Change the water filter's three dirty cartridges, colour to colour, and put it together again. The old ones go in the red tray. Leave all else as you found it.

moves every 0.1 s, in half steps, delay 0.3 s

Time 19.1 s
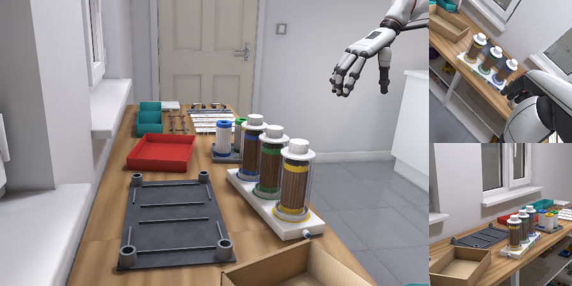C519 R621548528500600500406500465136t521485675i530648677m506649678r482650673l460647646e711477461

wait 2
Ri501500500m501500500r500485502l500497502
Ri503500500m502500500r501441491l502469509
Ri503500500m503500500r502417458l509424494
Rr503432425l510415454
Rr502471436l506448436
Rr501495468l501487452
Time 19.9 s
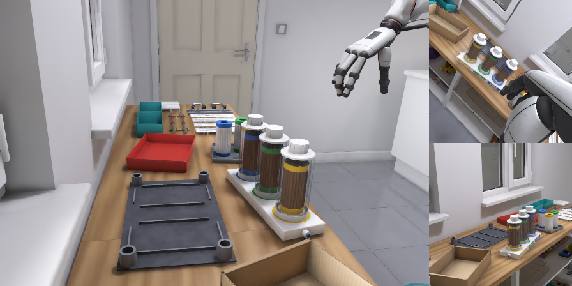C519 R621548528500600500406500465136t521485675i532648677m507649678r483605669l462624654e711477461

Rl500502483
Rr501500497l501500495
R500494500l501500497
R500480500l501500497e500482500
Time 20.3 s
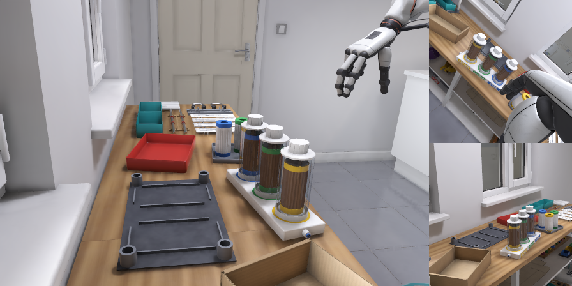C519 R621548528500600501406500465136t521484675i533648677m509649678r485557596l469554590e711477461

R500464498e500464500
R500452498l500501498e500456500
R502448498e500458500
R502452500e500458500
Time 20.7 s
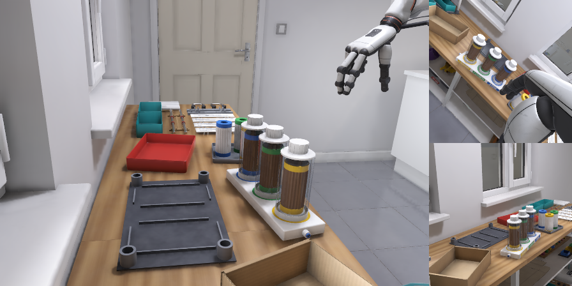C519 R621545528500600500406500465136t521484675i533648677m509649678r486557594l470554586e711476461

R500462500e500458500
R500480498e498464502
R500492498
hold
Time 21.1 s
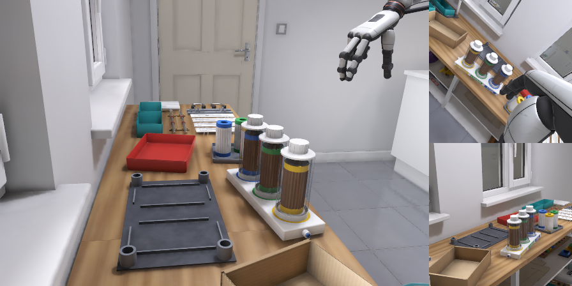C519 R621535528500600501406500465136t521484675i533648677m509649678r486557594l469555585e711466461

hold
hold
hold
B501498500
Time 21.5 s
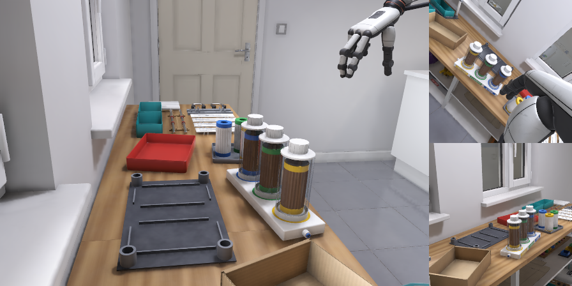C519 R621534528500600500406500465136t521484675i533648677m509649678r486557594l469555585e711461461

B505491500
B511480500
B517470500
B522461500
B526454500
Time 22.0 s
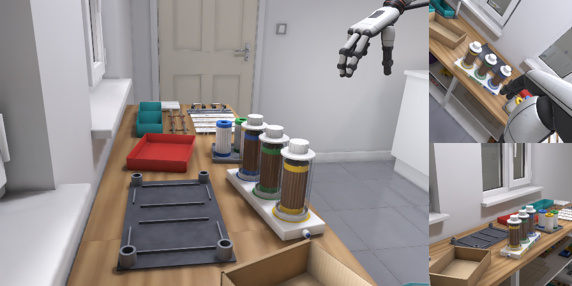C519 R621533529500600501406500465136t521484675i533648677m509649678r486557594l470555585e710462462

B529449500
B531445501
B532443501
B532442500
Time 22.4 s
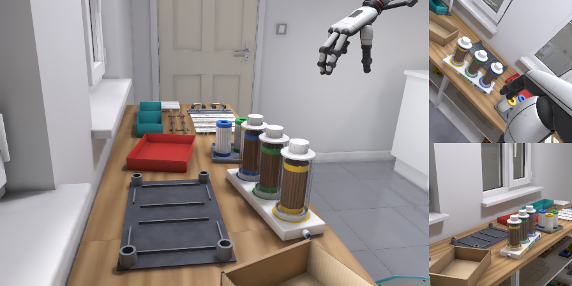C519 R607533540500600501406500465136t521484675i533648677m509649678r486557594l470555585e696462473

B530445500
B529448500
B526453500
B522461500
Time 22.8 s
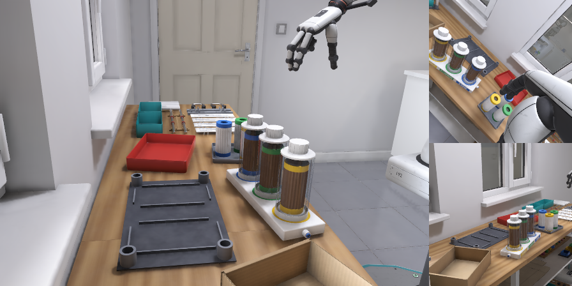C519 R585533559500600500406500465136t521484675i533648677m509649678r486557594l470555585e675462492

B517469501
B512479500
B506489500
hold
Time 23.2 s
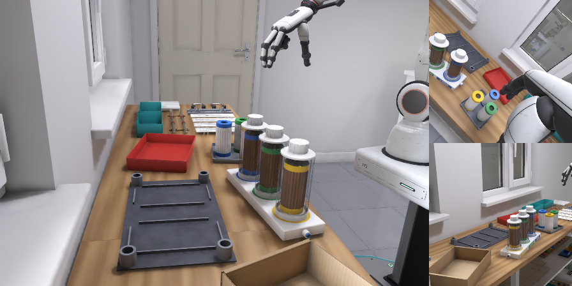C519 R566533574500600500406500465136t521484675i533648677m509649678r486557594l470555585e657462507

hold
hold
hold
hold
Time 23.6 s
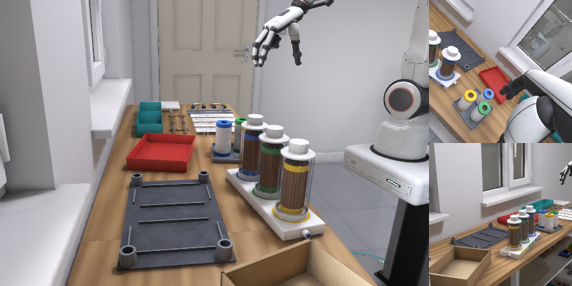C519 R561533578500600500406500465136t521484675i533648677m509649678r486557594l470555585e652462511

hold
R484504479500522500500t500503501i501494501m500497500
R468508461500544500500t500508501i501489501m500492500
R464506451500550500500t500512501i500486500m500488500
R464506453500550500500t500512500i500489500m500488500
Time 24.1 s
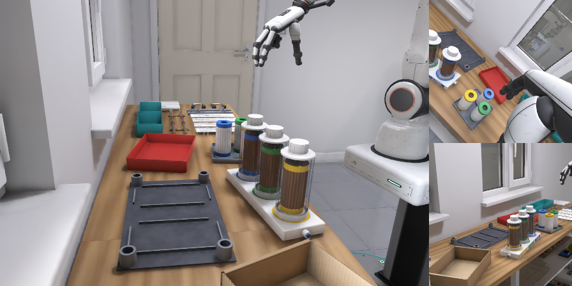C519 R562533578500600500406500465136t521484675i533648677m509649678r486557594l470555585e652462511

R466508455502548502500t500511500i500489500m500488500
R468506459502544502500t500512500i500487500m500488500
R471504462502540502500t500513500i500488500m500488500
R471506464502538502500t500512500i500488500m500488500
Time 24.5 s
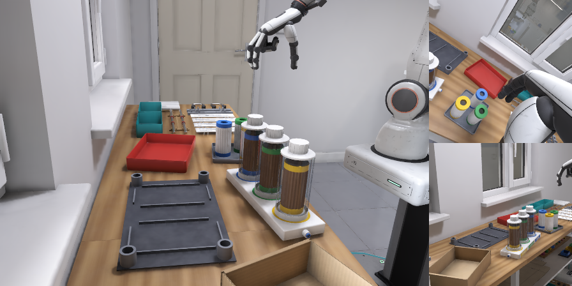C519 R554535570501600499400501499116t522497677i533632678m509637678r486557594l470555585e660462503

R473506464502538502500t500511500i500488500m500488500
R473504464502538502500t500510500i500495500m500488500
R473504464500538502500t500509500i500495500m500495500
R473506464500538502500t500503500i500498500m500495500
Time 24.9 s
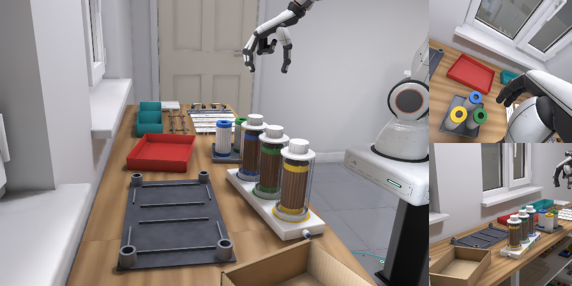C519 R548537562501600500405501530085t521512677i534617678m509621678r486557594l470555585e667464502

R475506462500540500500t500503500
R474504460500542500500t500506499i500496499m500495499r500500499l501500499
R476504456502546500500t500502500i500499500m500499500r499500500l501500500
R475508444502556500500
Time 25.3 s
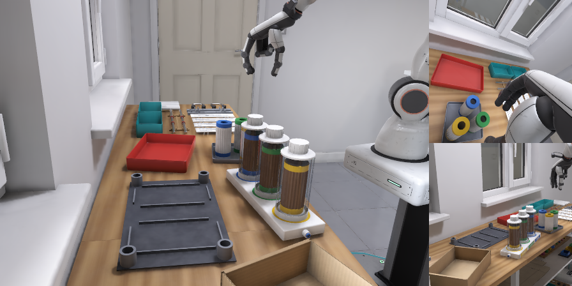C519 R542538554500600500417500556065t522523677i534609678m509611678r486557594l470555585e669464505

R474506436500562500500r500500501
R478506432500564500500i500501500
R482506427500566498500
R487506425498568498500
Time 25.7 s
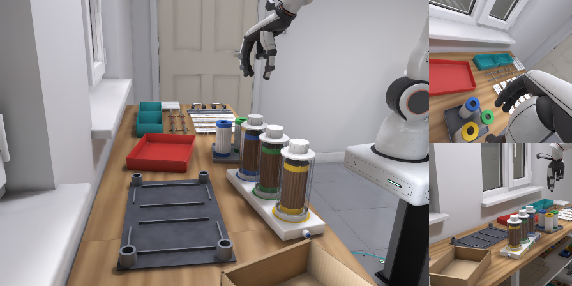C519 R537539543500600500443500582061t521526676i534607678m509607678r486557593l470555585e662462511

R493506424498568498500
R499506424498566496500
R499506422496566496500
R499506422496566496500
